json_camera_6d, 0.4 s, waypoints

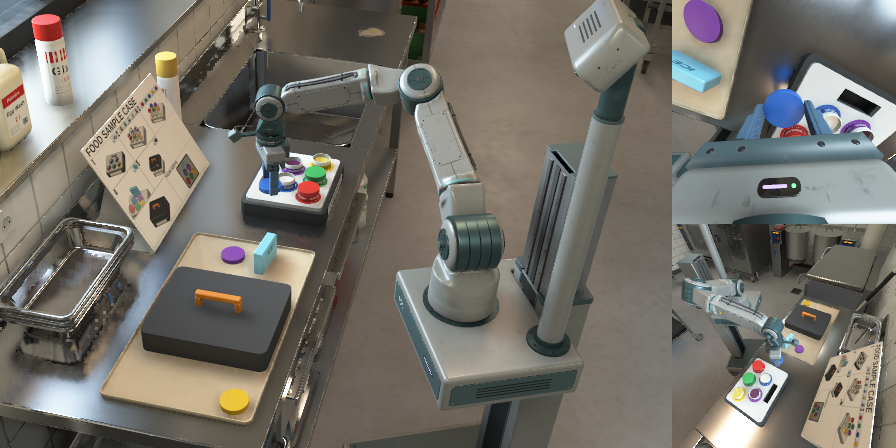R -164 -101 2011, -5 81 58, -31 -57 76, 56. Base. Camera 1217, 4 -81 -58
{"arm": {"position": [-0.164, -0.101, 2.011], "rotation": [-0.950, 0.143, -0.279, -0.310, -0.567, 0.764], "gripper": 0.056}, "base": [0.000, 0.000, 0.000]}

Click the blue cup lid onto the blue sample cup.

{"arm": {"position": [-0.135, -0.143, 2.093], "rotation": [-0.950, 0.144, -0.277, -0.309, -0.570, 0.761], "gripper": 0.046}, "base": [0.000, 0.000, 0.000]}
